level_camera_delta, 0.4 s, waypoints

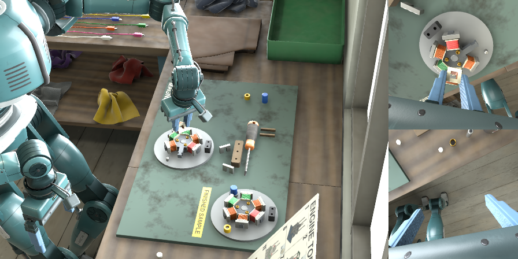R -361 1094 912, 0 100 0, -38 0 -93, 110. L -97 1195 1348, -13 96 24, -88 1 -48, 24. Base. Camera 1301, -3 67 74, 100 5 0

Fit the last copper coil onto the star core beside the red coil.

R500500500500500500500 L487522423539553510476 B500500500
